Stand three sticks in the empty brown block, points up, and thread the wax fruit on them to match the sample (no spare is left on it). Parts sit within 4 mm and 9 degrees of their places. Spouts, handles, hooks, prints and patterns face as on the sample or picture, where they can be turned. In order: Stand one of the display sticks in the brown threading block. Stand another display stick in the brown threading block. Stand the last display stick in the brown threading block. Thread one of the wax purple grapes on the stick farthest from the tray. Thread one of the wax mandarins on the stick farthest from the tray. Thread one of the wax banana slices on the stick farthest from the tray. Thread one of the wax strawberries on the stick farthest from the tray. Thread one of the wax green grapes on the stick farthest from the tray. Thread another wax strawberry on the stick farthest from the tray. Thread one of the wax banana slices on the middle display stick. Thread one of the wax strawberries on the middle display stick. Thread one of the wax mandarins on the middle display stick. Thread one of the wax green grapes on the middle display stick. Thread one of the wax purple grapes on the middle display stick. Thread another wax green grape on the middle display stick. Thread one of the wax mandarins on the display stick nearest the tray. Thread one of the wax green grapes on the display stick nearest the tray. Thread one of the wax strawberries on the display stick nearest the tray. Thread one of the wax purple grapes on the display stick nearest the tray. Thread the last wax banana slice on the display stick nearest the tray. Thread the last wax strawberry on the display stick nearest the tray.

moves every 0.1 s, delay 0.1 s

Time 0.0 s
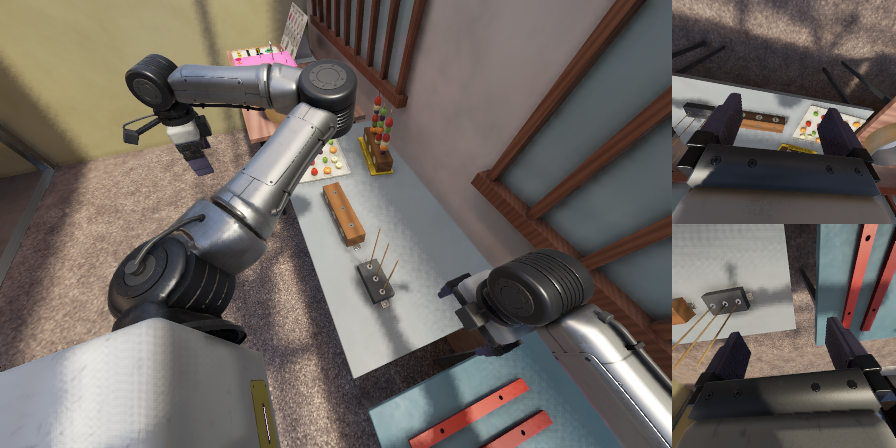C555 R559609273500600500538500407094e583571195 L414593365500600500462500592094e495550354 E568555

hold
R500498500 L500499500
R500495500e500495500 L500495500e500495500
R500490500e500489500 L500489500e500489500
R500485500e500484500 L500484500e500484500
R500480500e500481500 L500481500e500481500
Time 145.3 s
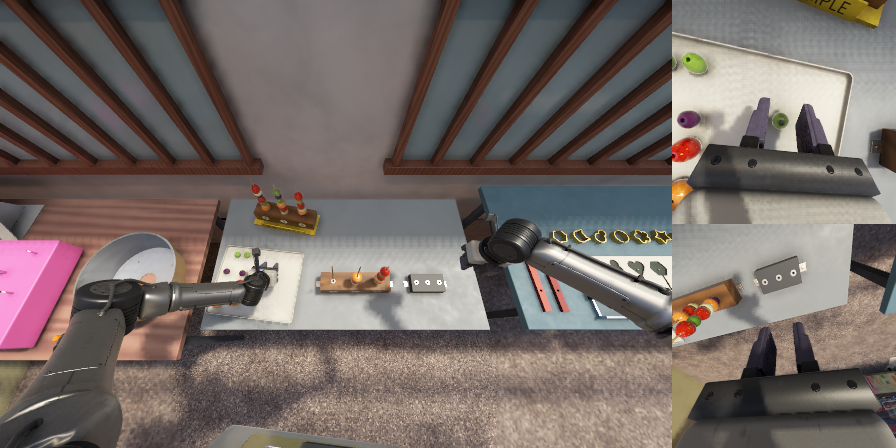C563 R598656300500600500600500493024e646582240 L438719310504578563600500494035e386621260 E506564

L500522500
L500518500
L500512500
hold
hold
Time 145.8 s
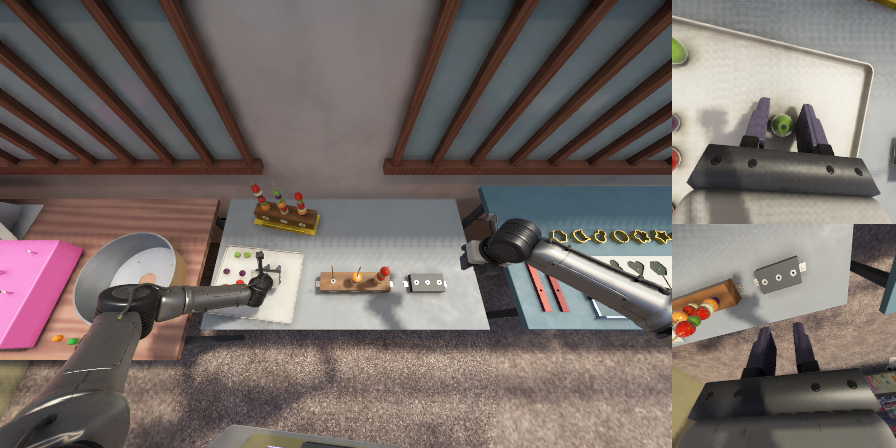C563 R598656300500600500600500493024e646582240 L438728310504578563600500494035e392627259 E506564

L499500500
L499500500500500500486
hold
hold
hold
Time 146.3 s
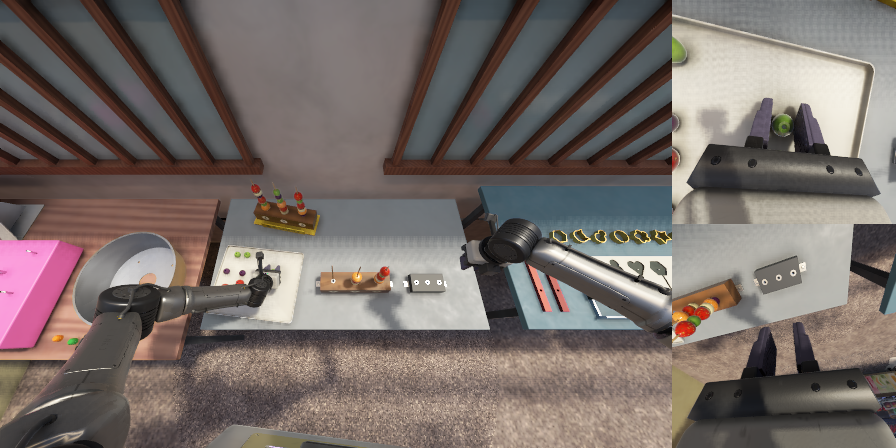C563 R598656300500600500600500493024e646582240 L438728310504578563600500494025e392627259 E506564

hold
hold
L500500500500500500495
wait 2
L500491500
L501480500
L505467498
L511460495
L523462488e492485508
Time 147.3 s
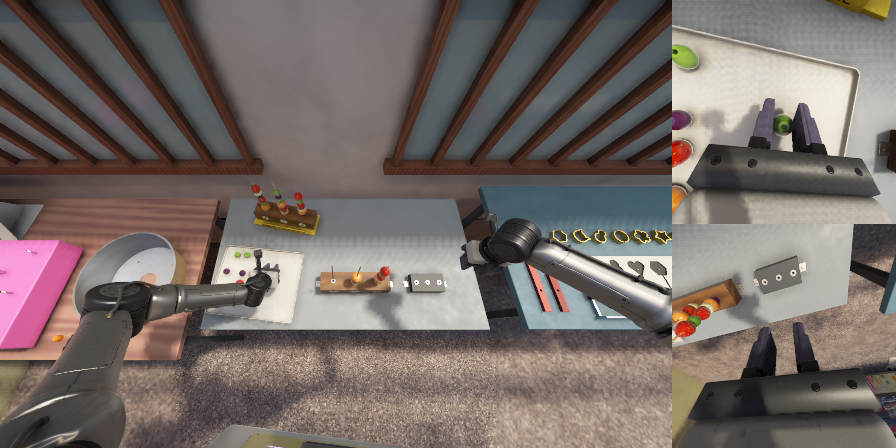C563 R598656300500600500600500493024e646582240 L439720310504578563600500494024e388623259 E506564

L535467483
L541470480
L542471479
L541471479
L541472479
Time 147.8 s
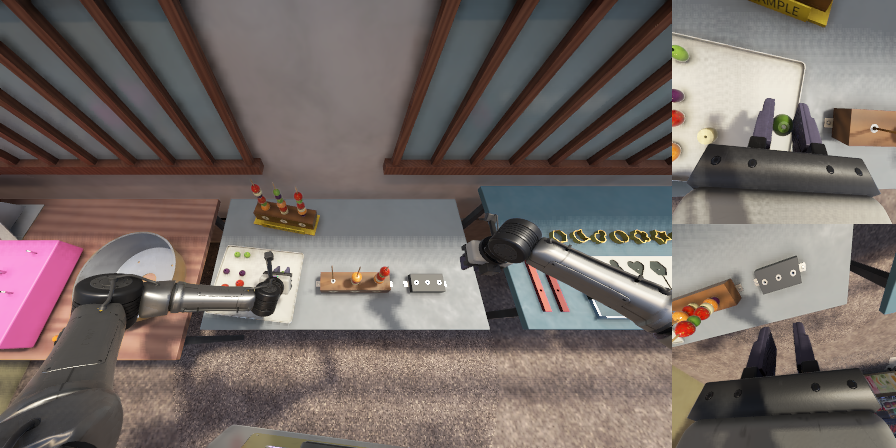C563 R598656300500600500600500493024e646582240 L457701301504578563600500494024e388620263 E506564

L541472479
L541472479
L541472480
L541472481e534512512
L542471483
